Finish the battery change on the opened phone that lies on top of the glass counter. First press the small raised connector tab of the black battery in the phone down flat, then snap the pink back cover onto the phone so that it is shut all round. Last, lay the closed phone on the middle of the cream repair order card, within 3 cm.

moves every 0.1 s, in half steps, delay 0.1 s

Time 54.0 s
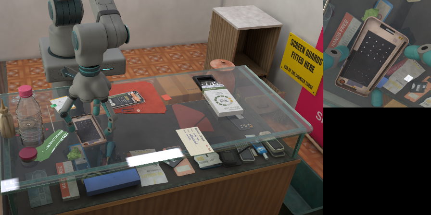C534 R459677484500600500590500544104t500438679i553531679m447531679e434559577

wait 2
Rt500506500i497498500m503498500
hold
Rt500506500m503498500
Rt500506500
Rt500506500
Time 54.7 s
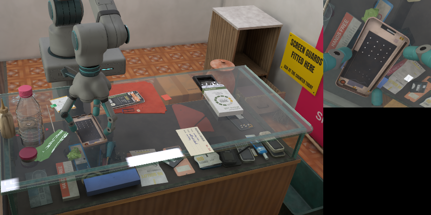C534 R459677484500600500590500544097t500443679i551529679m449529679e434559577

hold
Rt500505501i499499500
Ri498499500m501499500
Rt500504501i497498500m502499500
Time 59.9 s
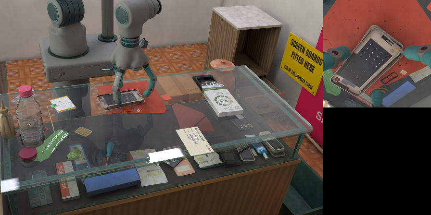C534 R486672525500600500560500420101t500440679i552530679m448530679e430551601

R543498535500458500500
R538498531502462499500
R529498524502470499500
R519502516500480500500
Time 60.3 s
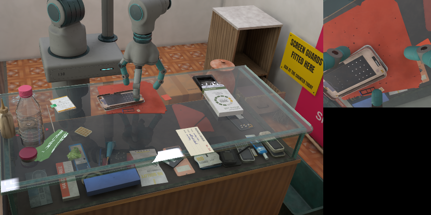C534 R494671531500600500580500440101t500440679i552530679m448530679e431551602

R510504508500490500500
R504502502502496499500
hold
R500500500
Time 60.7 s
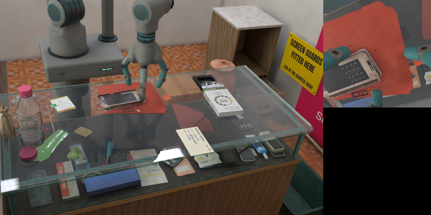C534 R497672534500600500586500449101t500440679i552530679m448530679e432552603

hold
R499506498500504500500
R496514493500512500500
R496518493500514500500
R498518497
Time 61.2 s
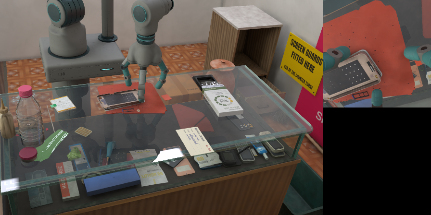C534 R497673533500600500583501445101t500440679i552530679m448530679e433552602

R500514500
R500508500
R500504500
hold
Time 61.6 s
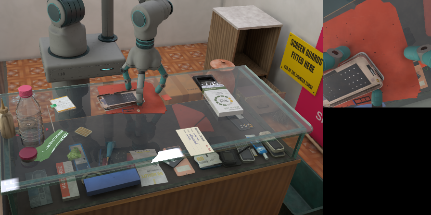C534 R496677533500600501582501442101t500440679i552530679m448530679e434553601

hold
hold
Rt500505500m503498500
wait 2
Rt500504501m503498501
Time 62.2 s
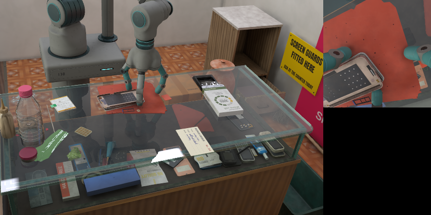C534 R496677533500600500582500442097t500443679i552530679m450529679e434553601

Rt500504501m503499501
Rt500505500m503498500
Rt500506500m504498500
Rt500507499m504498500
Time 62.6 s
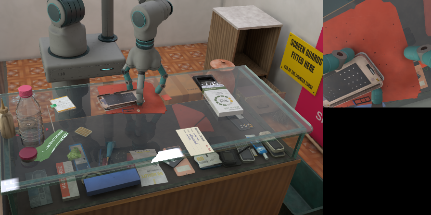C534 R496677533500600500582500442092t500448680i552530679m452528680e434553601

Rm504497500
Rt500504499
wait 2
R500476504504494491500
R501450509511488479500
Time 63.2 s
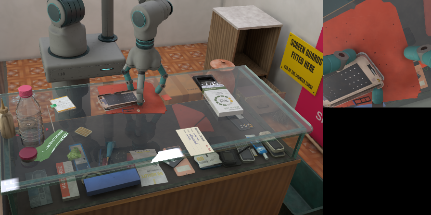C534 R496677533500600500582500442091t500450680i552530679m452529680e434553601

R506428513517482471500
R511420517520480464500
R515424517522488460500
R519436516529496459500
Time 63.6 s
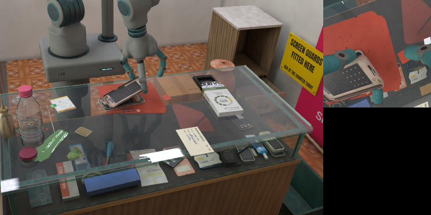C534 R498662536520597512587487452091t500450679i552530679m453529680e425550605

R525442517529498456500
R527444516528500457500
R526450515525500461500
R523458514523498465500
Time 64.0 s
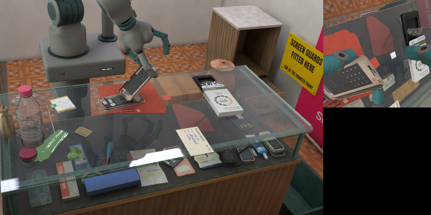C534 R505648541549582530581470449091t500450679i552530679m453529680e423549605

R518468510519498474500
R513478506513500483500
R508490505506500491500
R501498502502500496500
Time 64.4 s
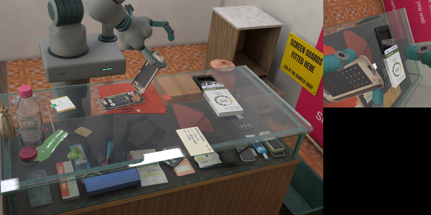C534 R509641543564566540574461445091t500450679i552530679m453529680e423550602

hold
hold
R519518512
R535536523
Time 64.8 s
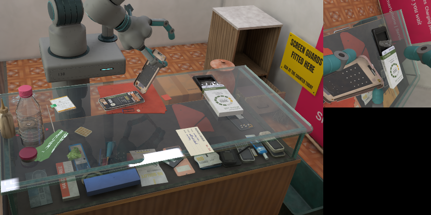C534 R509640543565564540573460445091t500450679i552530679m453529680e423550602

R524534516
R504522502
R489508493
R480494487
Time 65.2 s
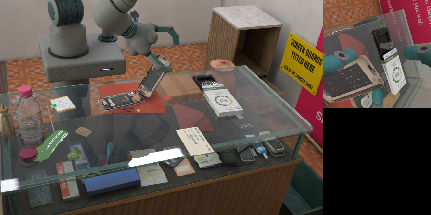C534 R514647546565564540573460445091t500450679i552530679m453529680e425551600

R472486482
R466482479
R456482475
R449484468
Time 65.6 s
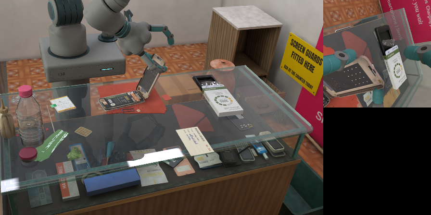C534 R508644543565564540573460445091t500450679i552530679m453530680e424550600

R446490465497500507500
R447496467494500513500
R449502468491500515500
R451512469488498519500
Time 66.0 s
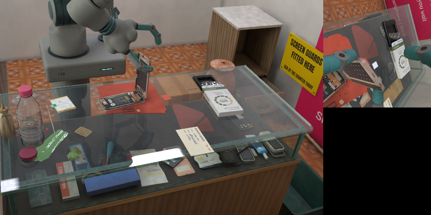C534 R496642535562568538575462445090t500451679i552530679m453529680e422550600

R451520469488498522500
R452526471488500522500
R455534474488500522500
R461542475488500522500
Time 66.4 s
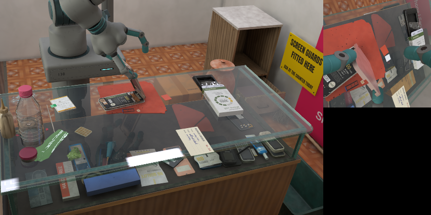C534 R485646528551579532580469449090t500451679i552530679m454529680e422550600

R466548479485500521500
R470552481485500521500
R473558484487500520500
R478564488488500522500
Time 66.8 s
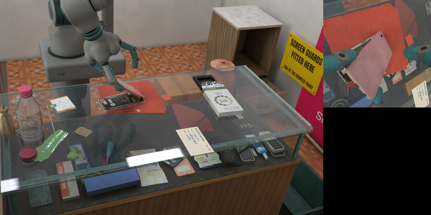C534 R476657523538589524584477452089t500451679i552530679m454528680e422550599

R485566491487500520500
R490564495487500517500
R496544498493502511500
R499522498496502505500
